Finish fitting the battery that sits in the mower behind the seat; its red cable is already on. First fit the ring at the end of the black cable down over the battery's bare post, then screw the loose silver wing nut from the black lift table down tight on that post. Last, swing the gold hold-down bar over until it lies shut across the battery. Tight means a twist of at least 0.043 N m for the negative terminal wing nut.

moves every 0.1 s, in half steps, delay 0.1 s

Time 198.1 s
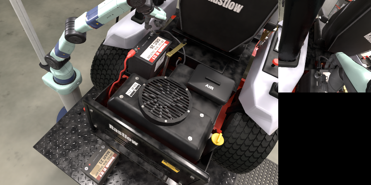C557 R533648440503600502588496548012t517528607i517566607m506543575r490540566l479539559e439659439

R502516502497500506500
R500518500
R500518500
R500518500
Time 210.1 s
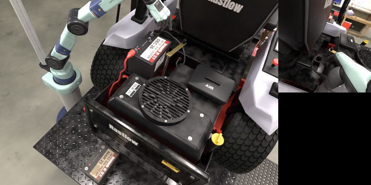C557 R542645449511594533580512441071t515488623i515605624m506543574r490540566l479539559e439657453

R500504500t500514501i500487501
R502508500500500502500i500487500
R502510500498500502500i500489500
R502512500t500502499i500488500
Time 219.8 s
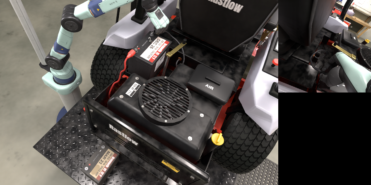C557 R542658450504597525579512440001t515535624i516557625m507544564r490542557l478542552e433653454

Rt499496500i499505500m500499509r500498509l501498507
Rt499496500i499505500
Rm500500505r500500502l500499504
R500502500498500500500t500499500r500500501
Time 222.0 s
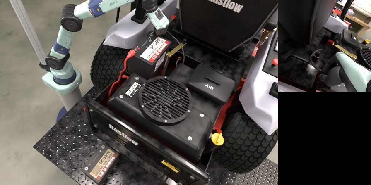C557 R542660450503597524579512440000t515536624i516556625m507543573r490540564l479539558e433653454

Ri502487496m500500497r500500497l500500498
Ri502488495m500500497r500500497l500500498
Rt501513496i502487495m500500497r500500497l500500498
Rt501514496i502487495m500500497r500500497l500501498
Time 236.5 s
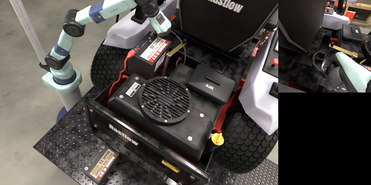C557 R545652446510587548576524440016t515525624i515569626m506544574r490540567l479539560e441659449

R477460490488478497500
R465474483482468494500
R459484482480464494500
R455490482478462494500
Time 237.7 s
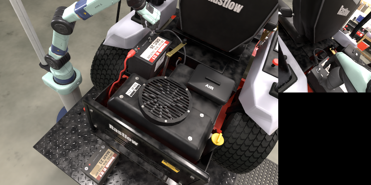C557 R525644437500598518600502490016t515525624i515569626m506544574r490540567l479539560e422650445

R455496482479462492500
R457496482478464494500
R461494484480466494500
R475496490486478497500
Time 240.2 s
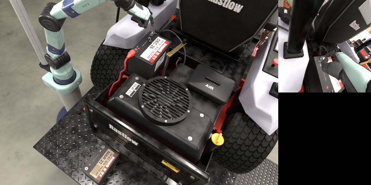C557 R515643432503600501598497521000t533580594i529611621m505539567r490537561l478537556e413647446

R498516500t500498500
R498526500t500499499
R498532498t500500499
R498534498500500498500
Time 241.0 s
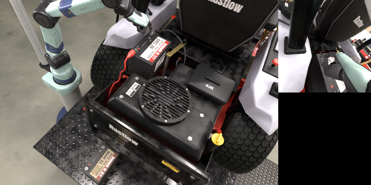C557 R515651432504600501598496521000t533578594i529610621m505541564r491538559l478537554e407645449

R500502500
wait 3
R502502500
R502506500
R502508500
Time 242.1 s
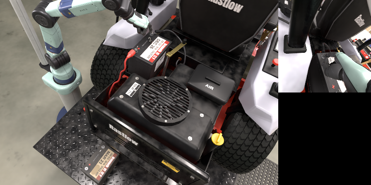C557 R515652432504600501598496521000t533578594i529610621m505541564r491538559l478537554e406645449

R500506500
R500506500
hold
R500506500
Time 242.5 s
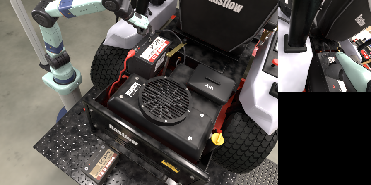C557 R515653432504600501598496521000t533578594i529610621m505541564r491538559l478537554e406645449

hold
R500506500
R500506500i500499501
hold
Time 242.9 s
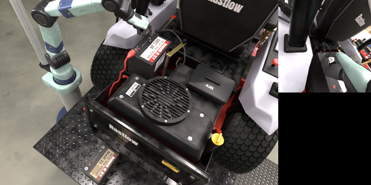C557 R515654432504600501598496521000t533578594i529611621m505541564r491538559l478537554e405645450

R500506500i500498501
hold
R500506500i500499500
R500506500i500499500
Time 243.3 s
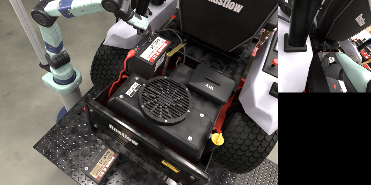C557 R515654432504600501598496521000t533578594i528610621m505541564r491538559l478537554e405645450

hold
Ri501498501
hold
hold
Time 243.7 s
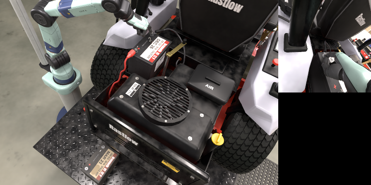C557 R515654432504600501598496521000t533578594i528610621m505541564r491538559l478537554e405645450

hold
hold
R500504502
hold
R500506502i501498500
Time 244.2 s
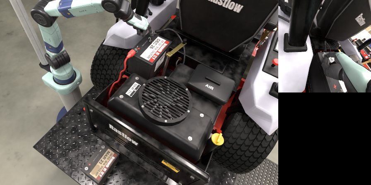C557 R515655432504600501598495521000t533578594i528610622m505541564r491538559l478537554e405645450

hold
hold
R500506500
hold
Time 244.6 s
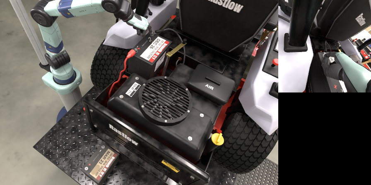C557 R515655432504600501598495521000t533578594i529610621m505541564r491538559l478537554e405645450

hold
R500506502i501497501
hold
R502506502
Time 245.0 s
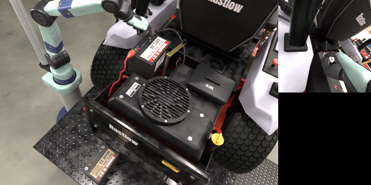C557 R515655432504600501598495521000t533578594i529610621m505541564r491538559l478537554e404645450

hold
Ri501497502
hold
Ri501498501
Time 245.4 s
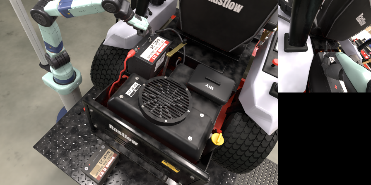C557 R515655432505600501598495521000t533578594i529609622m505541564r491538559l478537554e404645450

hold
R500504498i501499500
R500502498500498504500
R500498498
R498494498
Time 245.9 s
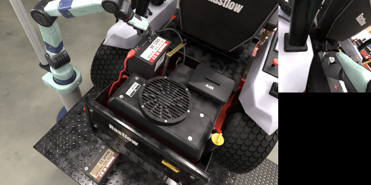C557 R515655432504600501598496521000t533578594i530609622m505541564r491538559l478537554e405645450

R496488498498500504500
R496478498i500499500
R497468494i499501500
R497460488
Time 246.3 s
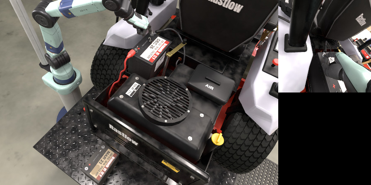C557 R515652431502600500598498521000t533578594i530608622m505541564r491538559l478537554e407645448

R497458484
R498458482
R497470484
R499482492
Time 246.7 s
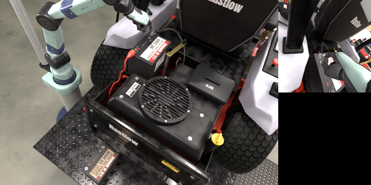C557 R514645428502600500598498521000t533578594i529609622m505541564r491538559l478537554e412647445

hold
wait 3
Rt500498503i499500500
Rt499484516i496500501m500500501
Rt493453531i491498501m501501505r500500502l500500501
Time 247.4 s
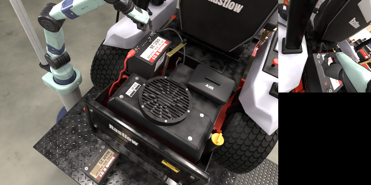C557 R514644428502600500598498521000t533577596i528609622m505541564r491538559l478537554e413647445

Rt488426528i491496502m501500506r500501503l500501503
Rt486429513i492496501m501502508r500502506l501501503
Rt487452499i494498501m500503506r499502506l501501504
Rt492477495l501501503
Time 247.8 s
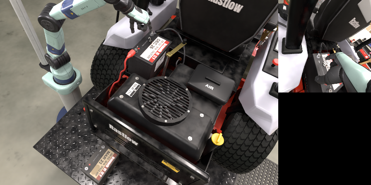C557 R514644428502600500598498521056t520503627i518606624m506542572r491539563l479538557e413647445

Rr500501501l500500501
Rt499496499r500501500l500501501
hold
Rt500502501i500498501
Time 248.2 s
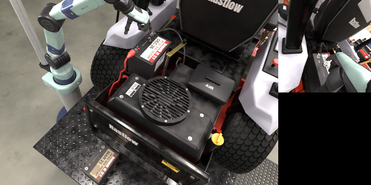C557 R514644428502600500598498521072t515488623i515606624m506544574r490540566l479539560e413647445

R506502499502498500500t500516501i500483500
R514508497506498501500t500511501i500483499
R522512496508496503500t500511500i500486496
R526514496508496503500t500507496i501487483
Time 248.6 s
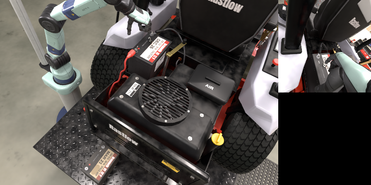C557 R516645428502600503597498522050t515500624i515588623m506544574r490541566l478539560e415648443

R528514497508496503500t500511489i501489485
R528514499508496503500t501512483i501491488
R528514499508496503500t501510486i501491497
R528514497508496503500t501511492i501495500
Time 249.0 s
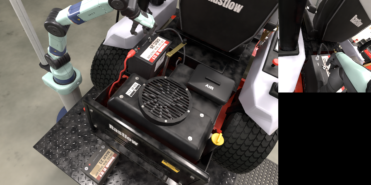C557 R521647427500600507597498525029t516515609i516574607m506544574r490541566l478539560e421651440

R526514496508496503500t501510497i501495500
R526514496508496503500t501510499i501495500
R526514496508496505500t500502499i501494498m500500499r500500499l500500499
R528514497508496505500t500499500i500497500m500499500r500499500
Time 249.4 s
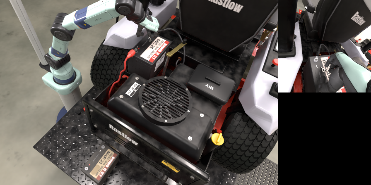C557 R525650427498599512596499527014t517526606i518567607m506544574r490541566l478539560e428655437

R528514497508496503500t500501500m500499500
R526512496508496503500m500500501r500500501l501500500
R520510498506496503500t500502499i500497499m500501500
R512506499504498502500t501509497i502490496m500500498r500501498l501500498
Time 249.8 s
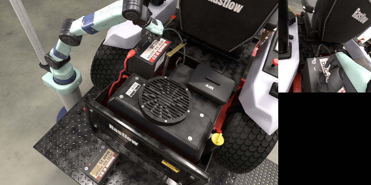C557 R530652426495599516596500529013t517527606i517566608m506543574r490540566l479539559e437660434

Rt500501500i500501500m500501500r500500499l500499500
R500500500i499503501m500500501r500500501l500500501
Rr500500501
hold
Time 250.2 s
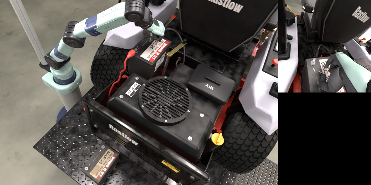C557 R530652427495598517596500530011t517528606i517566607m506544575r490540566l479539560e438661434

hold
R500514500
R498526500
R498534500
R498532500
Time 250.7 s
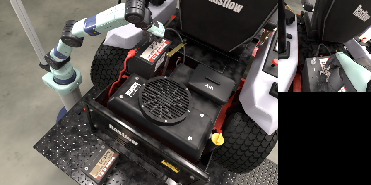C557 R530655427495598517596500530012t517528606i517566607m506544575r490540566l479539560e433658434

R500522500
hold
hold
hold
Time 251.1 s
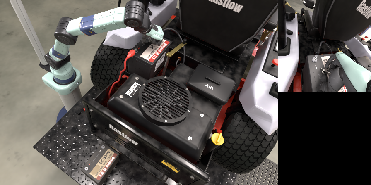C557 R530658427495598517596500530012t517528606i517566607m506544575r490540566l479539560e430657434

Rt501505500i501495500
hold
hold
Rt500502500i500495500
hold
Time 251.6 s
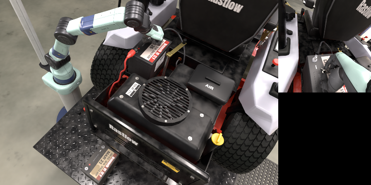C557 R530658427495598517596500530004t518533606i518560608m506544575r490540566l479539560e430657434

Rt499502500i500495500
Rt500503500i501495500
Rt500503500i501495500
Rt500500499i500498499
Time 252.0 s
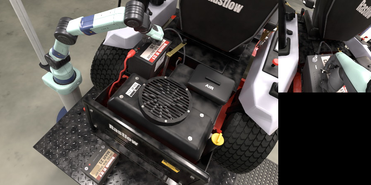C557 R530658427495598517596500529001t517534607i519557609m506543575r490540566l479539560e430657434

Rt500502498i500496497m500500498r500500498l500500498
Rt501505497i501495496m500500497r500500497
Rt501506497m500500497l501500497
Rt501507497i501493497m500500497r500500497
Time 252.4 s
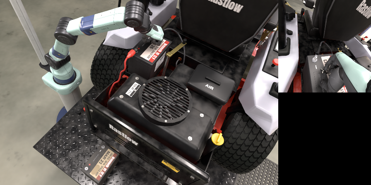C557 R530658427495598517596500530001t518534606i519557608m506544572r490540564l479539558e430657434

Rm500500497r500500497l501501497
Rm500500497
R500502500m500500497r500500497l500500498
Rm500500497l500500498
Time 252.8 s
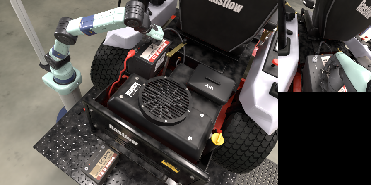C557 R530658427495598517596500530001t518534607i518557609m506544568r490540561l479540555e430657434

Rm500500497r500501497l500500498
R500500500
R500488500500502500500m500500497r500501498l500501498
R500472502500506500500
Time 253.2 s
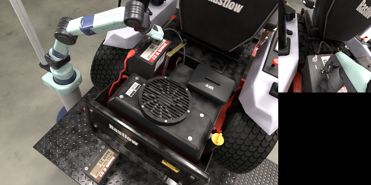C557 R530658426495598517596500529001t518534607i518556609m506544565r490541558l479540553e431657434

R501460506500514500500
R501458512500522500500i502493496m500501499r499501499l500501499
R502468520500532500500
R503482528500538500500
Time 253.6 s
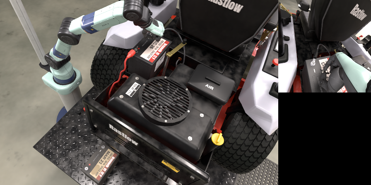C557 R531651428497598518598500518002t518534607i519556609m506544563r490542556l478542551e433657437

R503492534500540500500
R503498536498542500500
R503498536498542498500
R503500536500542498500
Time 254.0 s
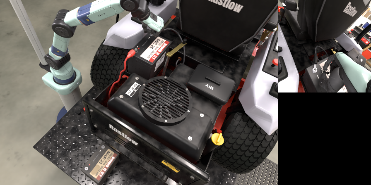C557 R531650434501598517600500493002t518534607i520556609m506545563r490542556l478542551e425651444

R503504530500536498500
R504508526500526500500
R503508516500516500500
hold
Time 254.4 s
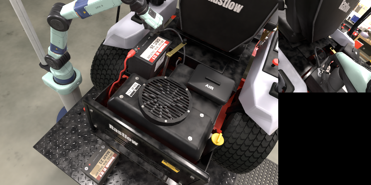C557 R532651439505598517597500475002t518534607i520556609m506545563r490542556l478542551e420649449

hold
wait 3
R500500500498498502500
R500502498
hold
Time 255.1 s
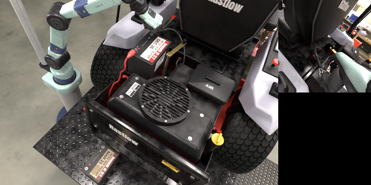C557 R532652439504598517597500474002t518534607i520556609m506545563r490542556l478542551e421649450

R498504498
R500504500
R500504500
R500504500
